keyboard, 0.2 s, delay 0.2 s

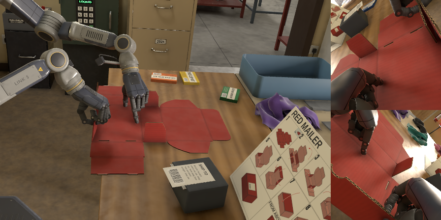R -159 625 984, 2 99 -14, 99 0 13, 0, tips 16 35 106, 20 52 107, 6 44 69, -10 40 61, -21 40 56. L -63 663 1155, 1 100 0, -43 0 90, 73, tips 13 13 122, 15 -107 123, 6 -44 74, -10 -40 66, -21 -39 60. Base. Camera 675, 4 49 87, 100 -9 0

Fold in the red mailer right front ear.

R> a3 r1 w5 thumb 1 -2 1 index -1 1 1 middle 0 0 -1 ring 0 1 -1 little 0 1 -1 L> x15 index 0 -1 0
